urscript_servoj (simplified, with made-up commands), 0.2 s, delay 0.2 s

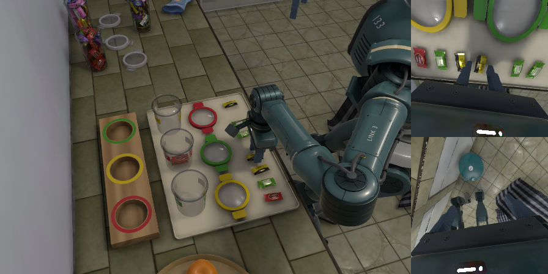R joints 109 52 -90 120 -72 97 -111, 371 -190 194, 0 0 -100, 0 -100 0, 110. L joints 97 90 -109 136 -99 82 -96, 288 341 32, 0 1 -100, 61 -79 -1, 35. Torso joints 373. Base. Camera 146 897 772, 31 -56 -77, -88 -48 0
right: servoj([1.9029, 0.9030, -1.5710, 2.0870, -1.2616, 1.6936, -1.9378])
right: rq_move(0)
left: servoj([1.6849, 1.5740, -1.8947, 2.3662, -1.7234, 1.4319, -1.6809])
left: rq_move(175)
set_torso([0.373])
set_base([0.000, 0.000, 0.0000])

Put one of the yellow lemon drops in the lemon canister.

left: servoj([1.6523, 1.5670, -1.9160, 2.3600, -1.7612, 1.3923, -1.6736])
left: rq_move(174)
set_base([0.000, 0.000, -0.0002])
